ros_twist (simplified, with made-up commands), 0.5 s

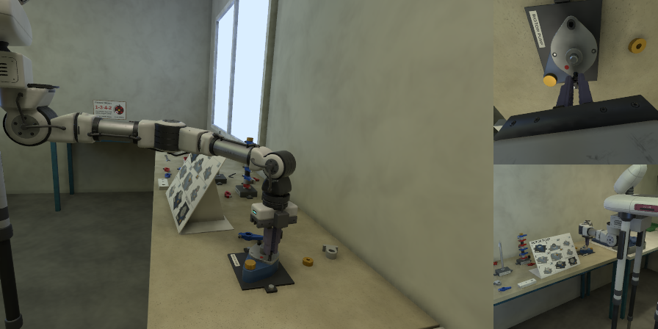R 758 -428 81, 0 0 -100, 100 -10 0, 11. Base. Camera 329 -983 456, 51 83 -22, 86 -50 7

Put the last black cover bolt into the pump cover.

twist: {linear: {x: 0.001, y: -0.001, z: -0.023}, angular: {x: 0.00, y: 0.00, z: 0.00}}
gripper: {position: 0.000}
cmd_vel: {linear: {x: 0.000, y: 0.000}, angular: {z: 0.000}}
